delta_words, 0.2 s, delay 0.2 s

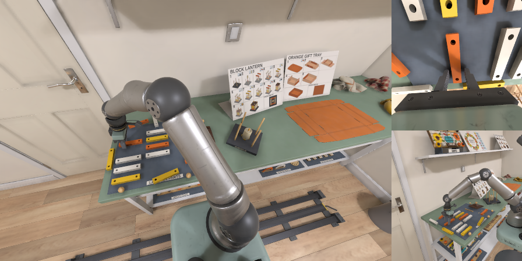R -376 564 403, -18 98 -4, 22 0 -97, 37. Base. Camera 588, 0 75 66, 100 0 0

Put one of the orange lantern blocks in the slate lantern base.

R right 0 close 37
